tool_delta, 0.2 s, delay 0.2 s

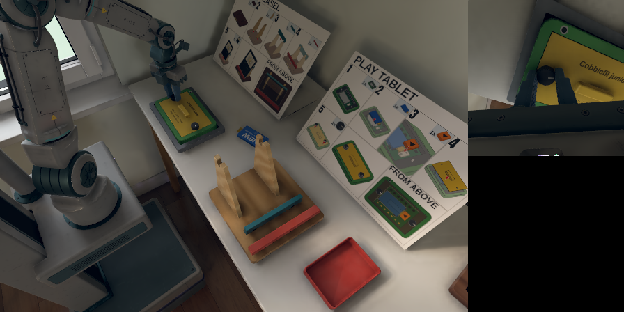R -216 666 758, 0 100 -1, 86 -1 -51, 24. Camera 1473, -1 80 60, 100 2 0

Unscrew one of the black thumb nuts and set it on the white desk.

R500500500500500438476
